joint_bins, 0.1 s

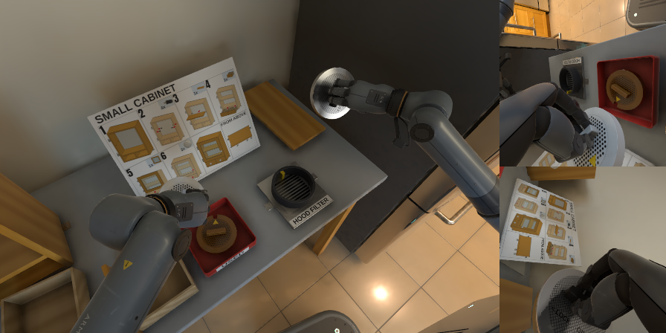R joints 8 36 -8 121 51 -38 -55, 637 -200 237, 84 3 -55, 24 87 42, 7, tips 18 35 123, 25 59 125, 6 58 125, -13 57 121. L joints 0 84 -4 134 88 -51 -83, 506 264 195, 69 7 -72, 24 92 32, 6, tips 16 -35 123, 24 -57 125, 6 -58 125, -13 -55 120. Torso joints 670. Base. Camera 194 233 745, 53 -21 -82, -38 -92 -1

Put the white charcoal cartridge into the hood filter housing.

128 128 128 128 128 128 128 0 128 128 128 128 128 128 128 128 128 128 128 128 157 113 106 120 132 108 123 0 128 128 128 128 128 128 128 128 128 128 128 128 128 128 128 128
